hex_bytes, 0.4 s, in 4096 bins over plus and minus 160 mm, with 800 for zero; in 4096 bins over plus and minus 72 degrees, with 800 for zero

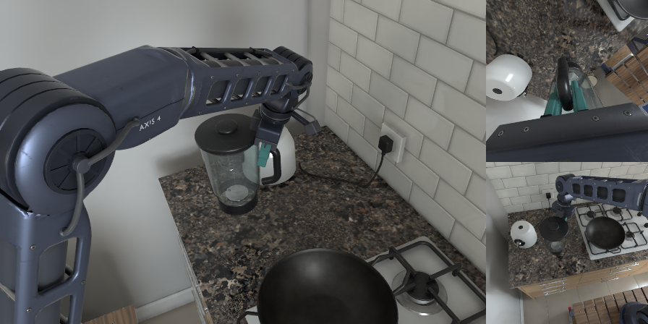R -1 593 738, -25 97 7, -27 0 -96, 18. Camera 1773, -5 63 77, 100 8 0

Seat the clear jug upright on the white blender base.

70150B64B8B6802A6AFFF
